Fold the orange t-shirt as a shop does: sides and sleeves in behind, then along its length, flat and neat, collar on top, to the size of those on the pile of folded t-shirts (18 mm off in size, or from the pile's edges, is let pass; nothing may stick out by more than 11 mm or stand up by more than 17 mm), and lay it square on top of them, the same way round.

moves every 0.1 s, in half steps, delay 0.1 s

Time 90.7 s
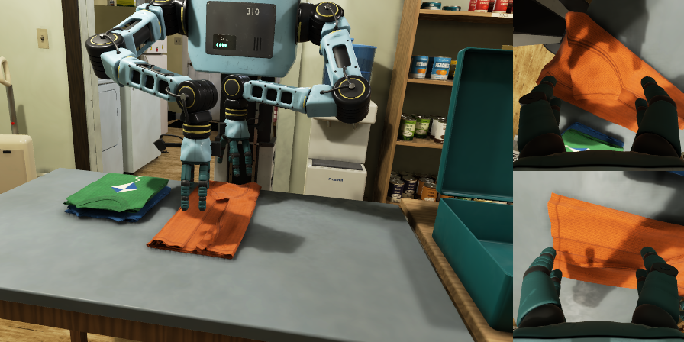C517 R468578456501600499497501600112t519434631i519566631m481566631r481435631e406508500 L490578514500600499538499408112t519566631i519434631m481434631r481566631e562523489

R467474553500516502500 L548476494500528498500
R467480553502514502500 L548480494500526498500
R467484551502514500500 L546486494500524498500
R470490547502512500500 L542490494502522500500
R474494543502510500500 L536494495500518500500
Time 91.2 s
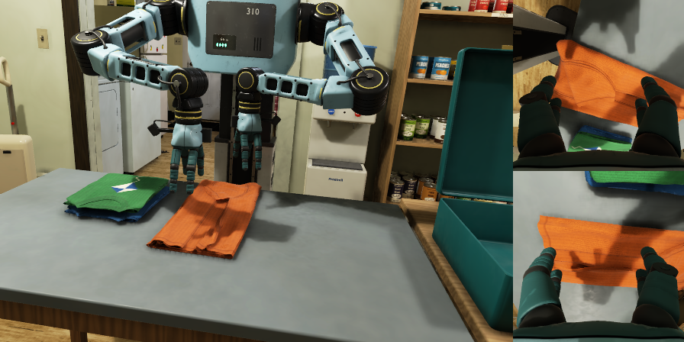C517 R462573466501600499507501600112t519434631i519566631m481566631r481435631e395507505 L499573512500600499520499402112t519566631i519434631m481434631r481566631e572517488

R479496536502508500500 L530496495500514500500
R483498530 L524498498500510500500
R488498519500504500500 L516500499
L510500499500504500500
R497500506
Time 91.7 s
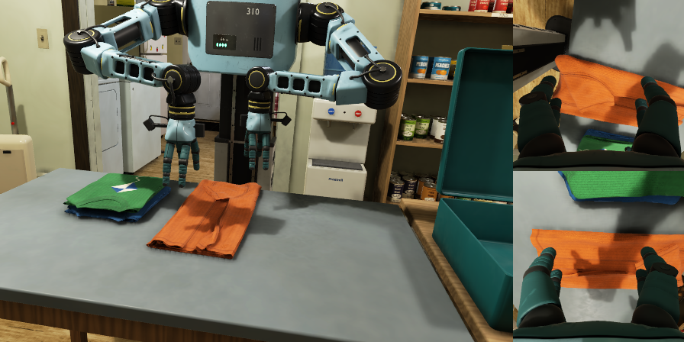C517 R458573472501600500511500599112t519434631i519566631m481566631r481435631e391507508 L504573511500600500512500401112t519566631i519434631m481434631r481566631e577515489

hold
hold
hold
B499500500
B492500500
B480500500
